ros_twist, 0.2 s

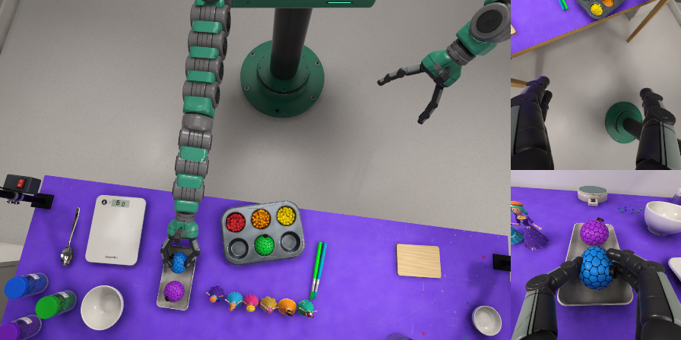R 1087 -416 792, 89 -18 -41, -14 -98 11, 33, tips 0 -25 144, 12 23 145, -12 28 146. L 646 229 1027, 32 -45 -84, -65 -74 16, 126, tips 0 75 145, 12 -74 147, -12 -74 147. Camera 1014 -174 1777, -22 0 -97, 0 100 0

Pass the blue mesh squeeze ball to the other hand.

right_twist: {linear: {x: -0.004, y: 0.001, z: 0.036}, angular: {x: 0.00, y: 0.00, z: 0.00}}
right_gripper: {position: 0.016}
right_thumb: {thumb_x: 0.000, thumb_y: 0.008, thumb_z: 0.000}
right_index: {index_x: 0.000, index_y: -0.011, index_z: 0.000}
right_middle: {middle_x: 0.000, middle_y: -0.006, middle_z: 0.000}
left_twist: {linear: {x: 0.025, y: -0.034, z: -0.005}, angular: {x: 0.00, y: -0.09, z: -0.09}}
left_gripper: {position: 0.122}
left_thumb: {thumb_x: 0.000, thumb_y: -0.025, thumb_z: 0.000}
left_index: {index_x: 0.000, index_y: 0.025, index_z: 0.000}
left_middle: {middle_x: 0.000, middle_y: 0.025, middle_z: 0.000}
